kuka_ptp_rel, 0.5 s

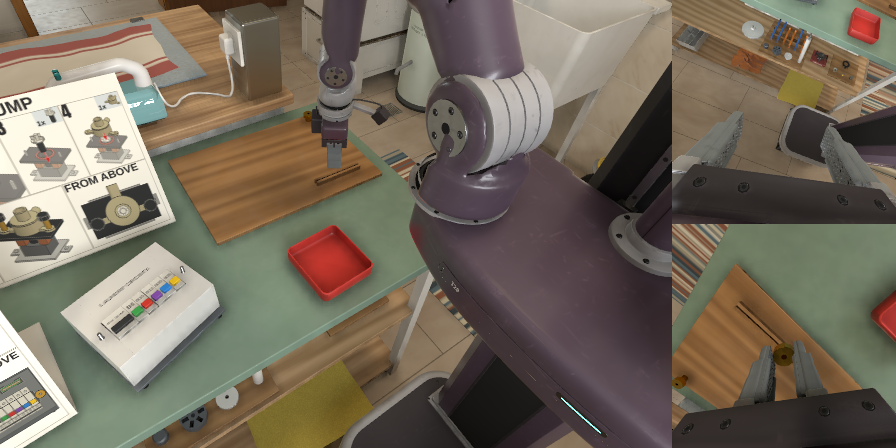R joints 97 40 23 109 -60 5 0, 2 -531 901, -9 -7 -99, 60 79 -11, 24. L joints 34 31 9 132 55 44 16, 313 207 1031, 9 -63 -77, -98 -20 5, 94. Torso joints 804. Base. Camera 430 30 1489, -41 -52 -75, -82 57 5

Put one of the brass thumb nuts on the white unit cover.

R: PTP_REL {A1 -16.23, A2 -29.38, A3 44.15, A4 -22.08, A5 -19.27, A6 8.83, A7 14.33}
R: GRIP(0.3)
L: PTP_REL {A1 -0.02, A2 2.69, A3 -4.97, A4 2.80, A5 0.47, A6 -0.31, A7 -0.62}
